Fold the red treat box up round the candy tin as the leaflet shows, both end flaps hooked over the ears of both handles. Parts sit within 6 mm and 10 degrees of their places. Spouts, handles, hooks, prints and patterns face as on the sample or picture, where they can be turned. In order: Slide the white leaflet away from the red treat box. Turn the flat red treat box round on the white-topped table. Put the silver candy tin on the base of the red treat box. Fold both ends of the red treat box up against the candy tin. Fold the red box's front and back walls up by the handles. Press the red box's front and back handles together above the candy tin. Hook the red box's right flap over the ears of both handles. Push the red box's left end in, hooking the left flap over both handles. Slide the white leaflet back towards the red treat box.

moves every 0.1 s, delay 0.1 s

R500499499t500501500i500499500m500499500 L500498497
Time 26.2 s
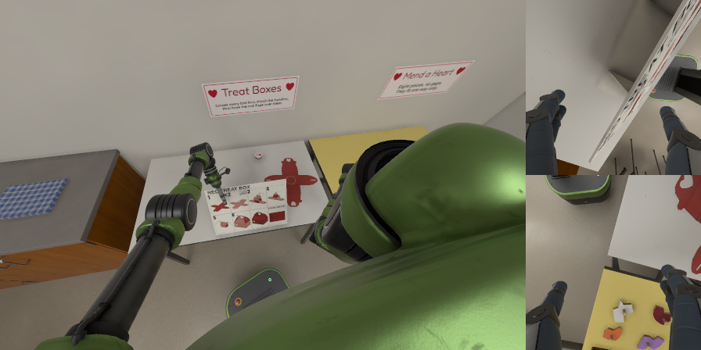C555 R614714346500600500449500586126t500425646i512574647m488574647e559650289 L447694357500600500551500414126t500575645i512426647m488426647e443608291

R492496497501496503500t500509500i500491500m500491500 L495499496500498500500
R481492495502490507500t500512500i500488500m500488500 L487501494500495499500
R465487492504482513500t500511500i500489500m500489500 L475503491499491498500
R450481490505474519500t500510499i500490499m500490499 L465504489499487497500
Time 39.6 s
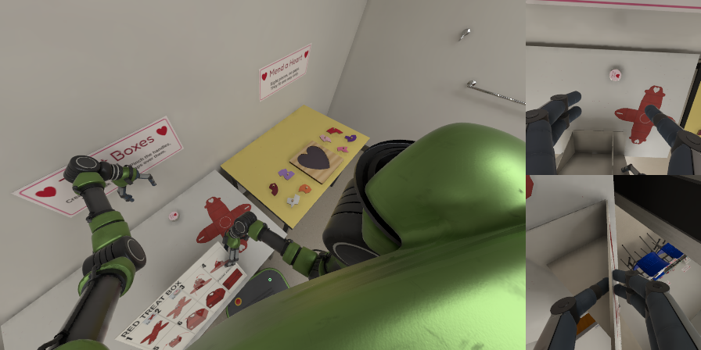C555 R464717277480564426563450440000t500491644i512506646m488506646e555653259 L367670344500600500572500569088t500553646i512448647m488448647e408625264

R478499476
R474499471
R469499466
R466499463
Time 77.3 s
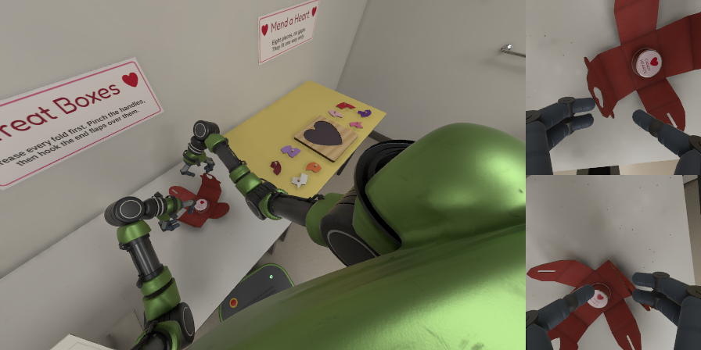C555 R430665364492600495584509553045t500468630i512531631m488530630e505632312 L425665310507600507574490567046t500532630i512470631m488469631e442653226

R511508533492500513500 L485509467510500489500
R512515540490500516500 L482516461512500487500
R511523541489500517500 L480523463513500485500
R508523533491501514500 L483523471511500488500
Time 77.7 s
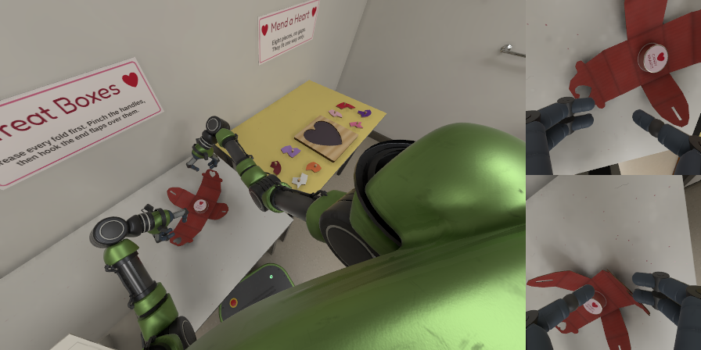C555 R433668374478597486582526551046t500468630i512531631m488531630e508629318 L421668300519597517572474565046t500532630i512469631m488469631e444654218

R505515520495501509500 L489516482507500492500
hold
hold
hold
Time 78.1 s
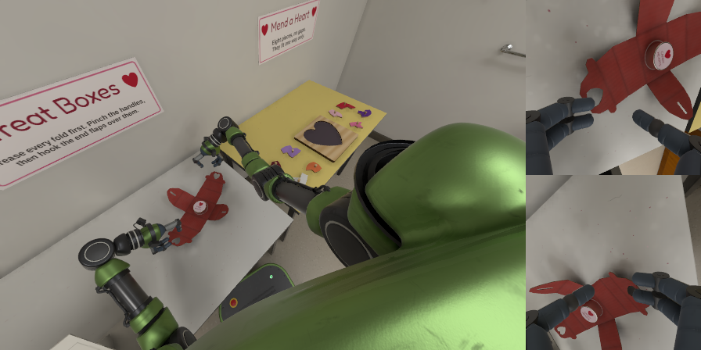C555 R434673381469593480579537549046t500468630i512531631m488531630e510624325 L417673295528593525569463562046t500532630i512469631m488469631e448654212

hold
L501499500
hold
hold
hold
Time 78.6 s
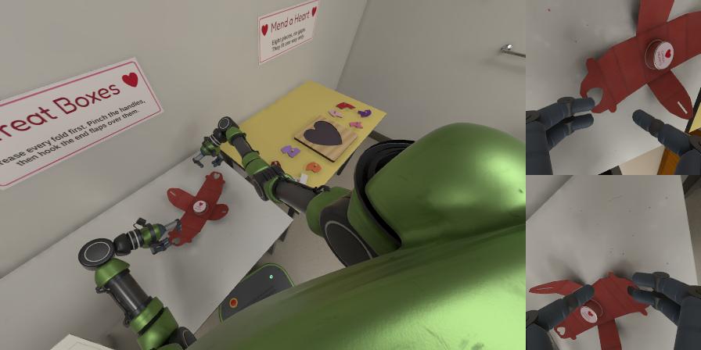C555 R434673381469593481579537549046t500468630i512531631m488531630e510625326 L417673295528593525569463562046t500532630i512469631m488469631e448654212

R499508500499500502500
R497517501498499503500 L500501499501500500500
R496527504498499503500 L497509496502500499500
R495531505 L495518493502500497500
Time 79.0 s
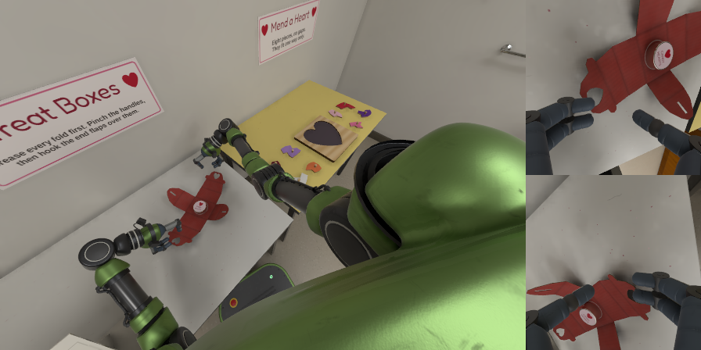C555 R434676381467592480578538549046t500468630i512531631m488531630e510624326 L417673295528593525569463562046t500532630i512469631m488469631e448654212

R490530494 L492527491502500497500
R485526481501500500500 L491532493
R483518472501500499500 L495531505
R485507471501499499500 L499526519500499500500
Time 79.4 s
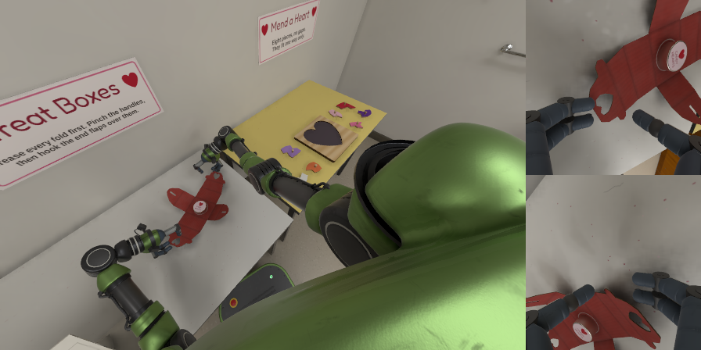C555 R431685380466592478577540549046t500468630i512531631m488531630e507620329 L415681293530591527568459561046t500532630i512469631m488469631e449654210

R489491477499499503500 L503513526
R494477483495497508500 L504499526501499500500
R497468487492497512500 L504483520502499499500
R499466488490496514500 L504472515503498498500
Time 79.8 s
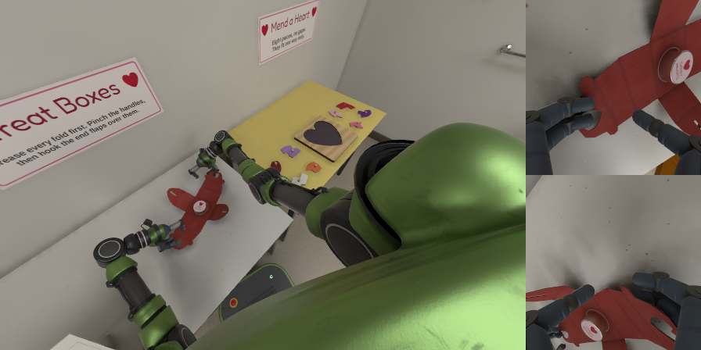C555 R426684372463590476575544549046t500468630i512531631m488531630e507625323 L415686300531591527567459562046t500532630i512469631m488469631e447654213

R499468486490496515500 L504468514503497497500
R498471485490496515500 L505469516503497497500
R497474483489496515500 L506472519503496497500
R496476483489496515500 L506474522502495498500
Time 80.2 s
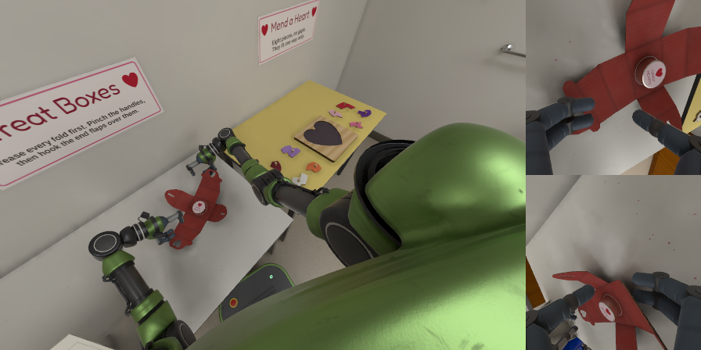C555 R425674367451580465565560547046t500468630i512531631m488531630e509627323 L416677306532589531564455562046t500532630i512469631m488469631e445654215

R496478482488496516500 L507476524502494499500
R496479481488496516500 L507477526501493500500
R497481481488497515500 L508479526501493500500
R497483481488497514500 L508482527501492500500
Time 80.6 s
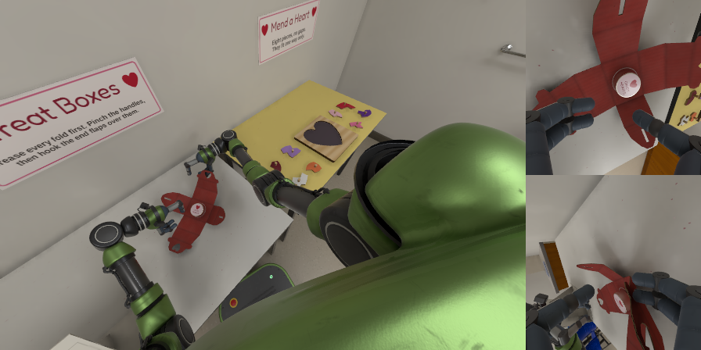C555 R423666362440565453551576540046t500468630i512531631m488531630e510628322 L418669314531589534559454566046t500532630i512469631m488469631e443654218

R497486482489498513500 L508486526501492500500
R496488484490498512500 L508489524501493500500
R497490485492498510500 L507492521500493500500
R497492487493498508500 L505494519500494500500
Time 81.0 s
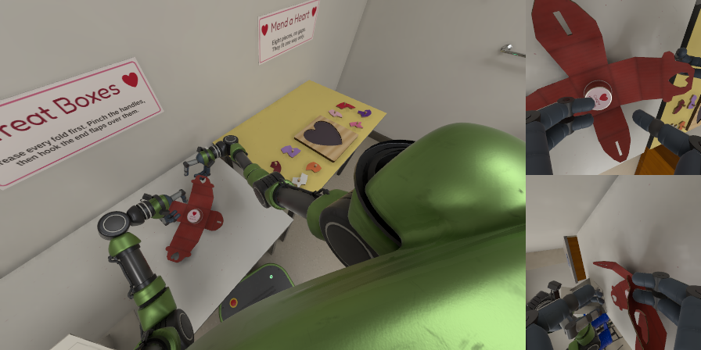C555 R422662356433550445538587532046t500468630i512531631m488531630e511629321 L421665322528588537554453570046t500532630i512469631m488469631e442653222

R498495490 L504496513
hold
R500498497499500502500
hold
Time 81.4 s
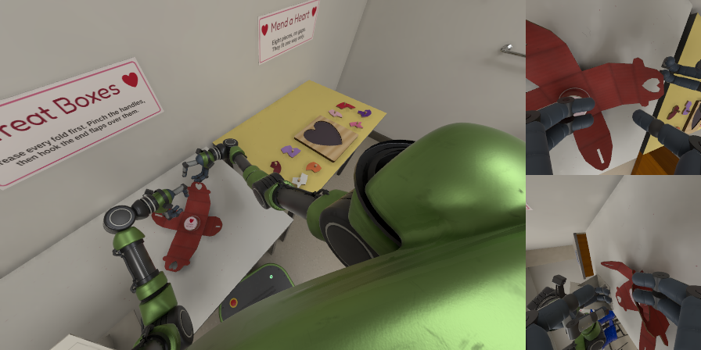C555 R421660353431543442533590528046t500468630i512531631m488531630e510629320 L422664326527589538551454573046t500532630i512469631m488469631e441653224

R501499499
R501499499500500500500
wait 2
R500503501503500497500
R500508503506500494500
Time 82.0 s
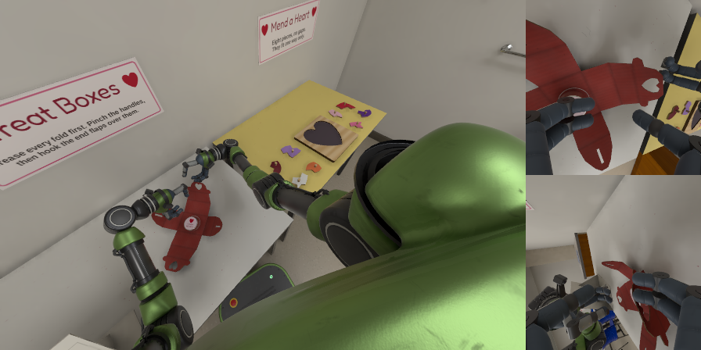C555 R421660353431542441532591528046t500468630i512531631m488531630e510629320 L422664327527588538551453573046t500532630i512469631m488469631e441653224

R499513506509500489500
R499518508512500486500
R499521508513500484500
R499522508514501483500
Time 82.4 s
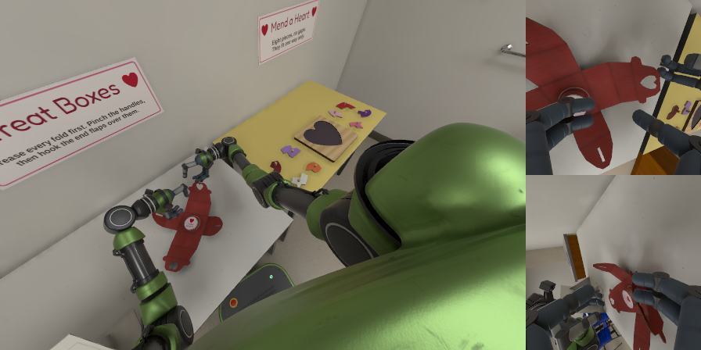C555 R420664355436553445541585535046t500468630i512531631m488531630e509628321 L422664327527588538551453573046t500532630i512469631m488469631e441653224

R499522507514501483500
R499522507515502483500
R500523506515502483500
R500523507515502483500
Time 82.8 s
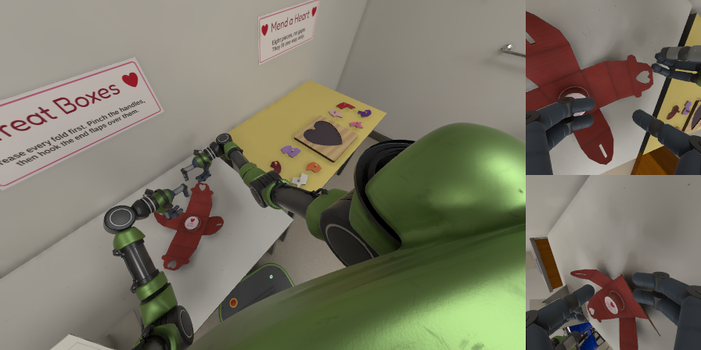C555 R420671358445570454554572545046t500468630i512531631m488531630e508627321 L422664327527588538551453573046t500532630i512469631m488469631e441653224

R502522508514502483500
R504519509514502483500
R507514510514503483500
R512508511513504484500
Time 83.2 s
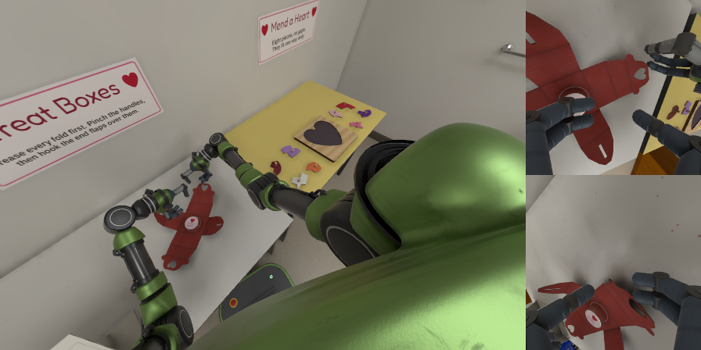C555 R421680361461587469568550554046t500468630i512531631m488531630e506628319 L422664327527588538551453573046t500532630i512469631m488469631e441653224

R518500508511505486500
R523495503509505489500
R527491499507505491500
R529490497506504492500
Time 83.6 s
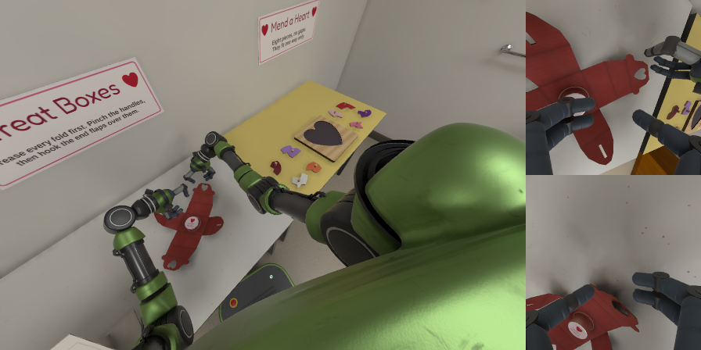C555 R426682364475595482577530556046t500468630i512531631m488531630e507631316 L422664327527588538551453573046t500532630i512469631m488469631e441653224

R530489496505504492500
R530489496505504492500
R526490497504504493500
R521492497503503494500
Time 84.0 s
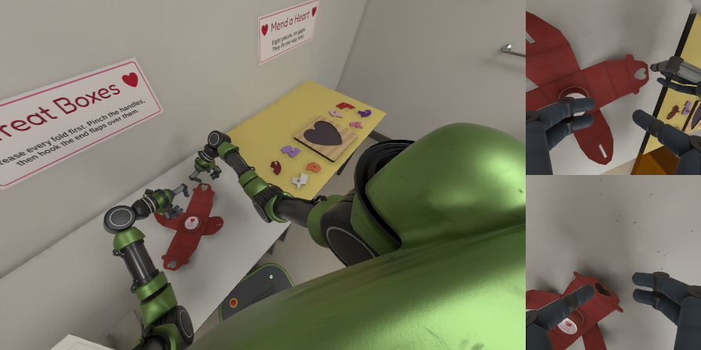C555 R434679364482598489581521554046t500468630i512531631m488531630e511636311 L422664327527588538551453573046t500532630i512469631m488469631e441653224

R513494498502502496500
hold
R503498499
hold
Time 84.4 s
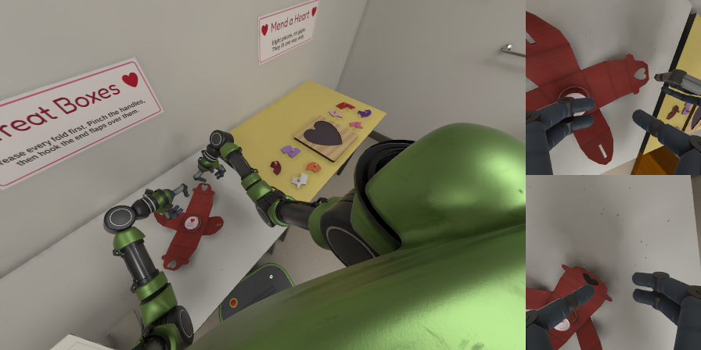C555 R440677363488599493584514552046t500468630i512531631m488531630e513638308 L422664327527588538551453573046t500532630i512469631m488469631e441653224

hold
R501502498501500499500t500496503i500504503m500504504 L500500494
R502504497t500488514i500512514m500512515 L499501488499501501500
R503508495502500498500t500486515i500510514m500510514 L499502480498502502500
R503510495502500498500 L498503475497503503500
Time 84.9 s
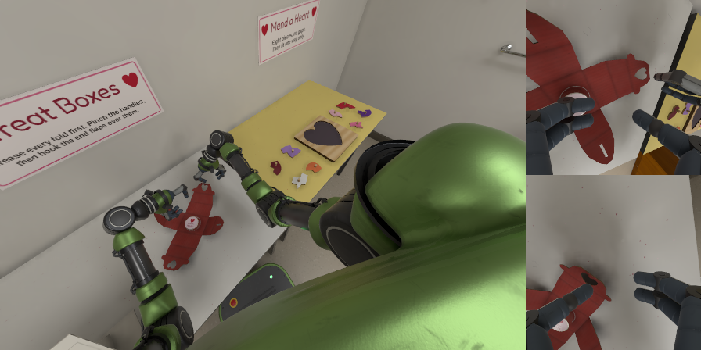C555 R441677363489599493585513552055t500464634i512536636m488536636e513639308 L421664325527589538551454573046t500532630i512469631m488469631e442653223

R502512495t500495504i500505504m500504504 L498503471496503503500
R502513497 L497504470496503503500
R501514498i500503501 L497504469496503503500
R501515499 L497504470496503503500
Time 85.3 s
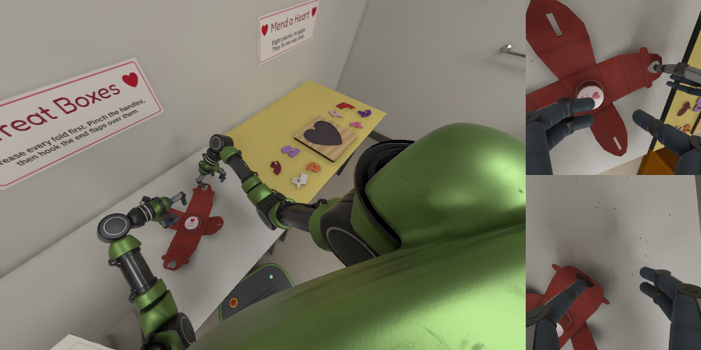C555 R441681362491599495585510552075t500453645i512545646m488545646e514640306 L421665317525591534554458573046t500532630i512469631m488469631e443654219

R501513499 L498504469496503503500
R501510500 L498503469496504503500
R502506501 L497504469496504503500
R504503503 L497504470496504503500
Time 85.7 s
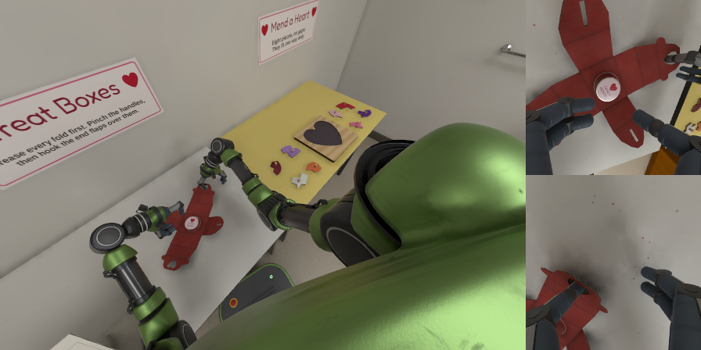C555 R442685362491599495585510552076t500453645i512546647m488546646e514640306 L420666308523593530558462572046t500532630i512469631m488469631e446654215

R507500506 L497506470496503503500
R510499509 L497507470496503503500
R513499512 L496509471496503503500
R516499514 L496510472496504503500
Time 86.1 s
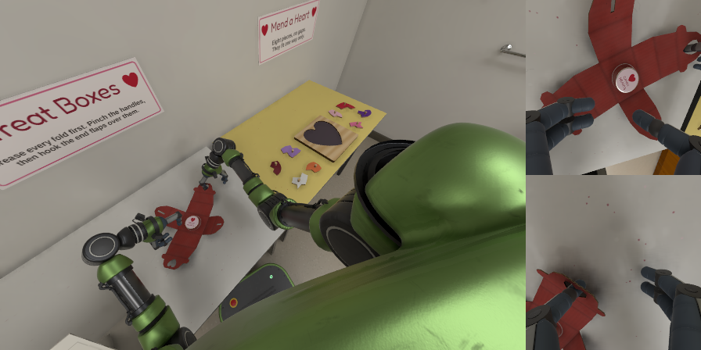C555 R443686364491599495585510552076t500452645i512546647m488546646e515640306 L418668298521595525562468571046t500532630i512469631m488469631e449654211

R517499516 L495512473496504503500
R517499516 L494513473496503503500
R516499515 L494514473496503503500
R514499513 L494514474497503503500
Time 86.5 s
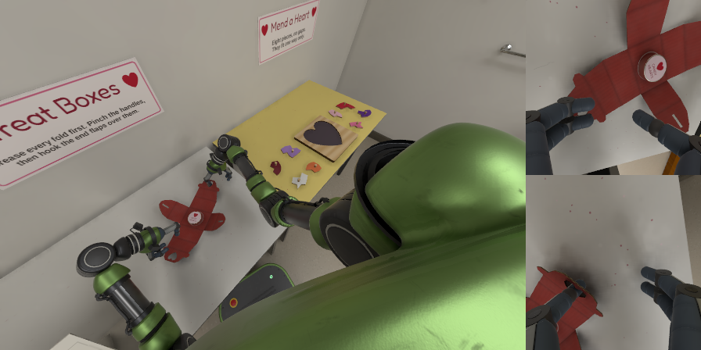C555 R448686369491599495585510552076t500452645i512546647m488546646e516639309 L416672289519596520566472570046t500532630i512469631m488469631e452654208

R511499510 L495512477497503503500
R508499507 L497510481
L498506488
L499503493499501501500
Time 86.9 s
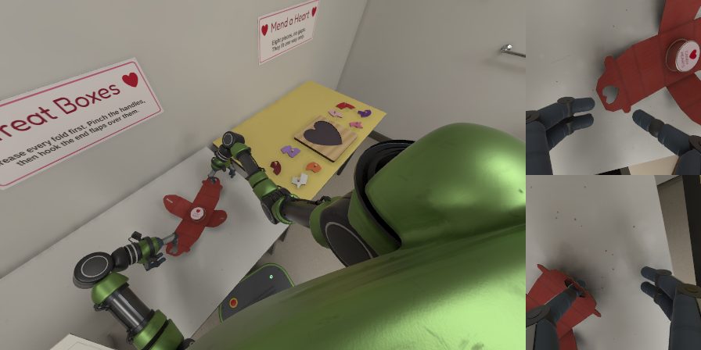C555 R452686372491599495585510552076t500452645i512546647m488546646e517639311 L414677281516597517569477569046t500532630i512469631m488469631e455654206

L500501497
R501499500
hold
hold
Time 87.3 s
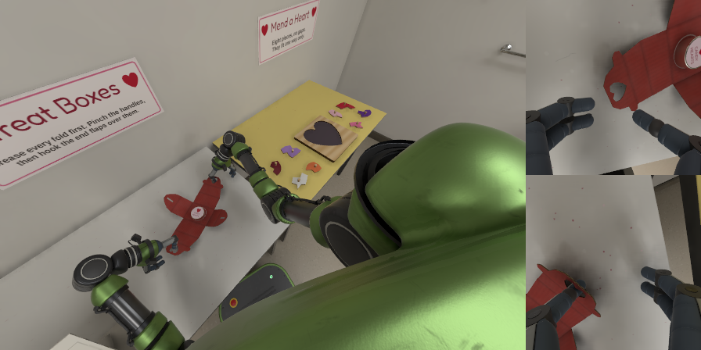C555 R452686373491599495585510552076t500452645i512546647m488546646e517638311 L414678279516598516570478568046t500532630i512469631m488469631e456654205

hold
R499493498
R498486497
R498477496
R497471497
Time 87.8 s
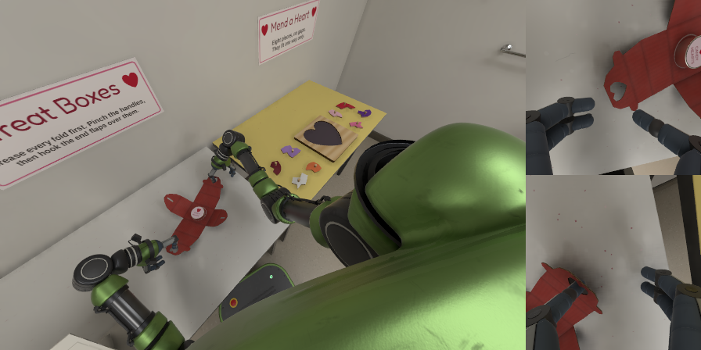C555 R452685373491599495585510552076t500452645i512546647m488546646e517638311 L414678279516598516570478568046t500532630i512469631m488469631e456654205

R492473499499500500500
R484479501499499501500
R476488503498499503500
R469494504497498504500
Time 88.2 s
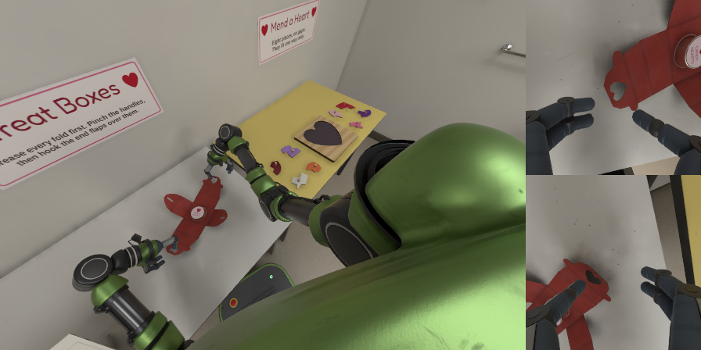C555 R449676373490599494584511552076t500452645i512546647m488546646e515637313 L414677280516598516570478568046t500532630i512469631m488469631e455654206

R466497505497498504500
R465498505498498504500
R469499504498499504500
R476499503
